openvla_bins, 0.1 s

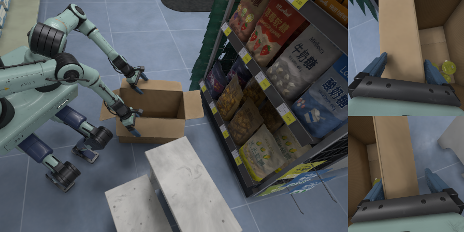R -198 62 1174, 36 55 75, 5 79 -61, 94. L -194 -191 1337, 48 47 75, -24 88 -40, 94. Camera 1259, 13 -59 -80

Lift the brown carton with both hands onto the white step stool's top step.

129 124 123 128 128 128 255 129 124 123 128 128 128 254
